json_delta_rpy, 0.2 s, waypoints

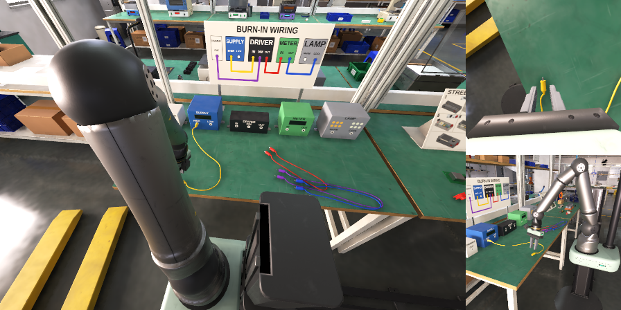R 214 -335 64, 20 -6 -98, -29 -96 0, 26. Base. Head -84 48. Camera -59 72 660, 7 -67 -74, -99 -10 0

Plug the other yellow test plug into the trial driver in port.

{"arm": {"position": {"x": -0.3, "y": 2.1, "z": -24.2}, "rotation": {"roll": 0.1, "pitch": 0.1, "yaw": -0.5}}, "head": {"pan": 0.2, "tilt": 0.0}}
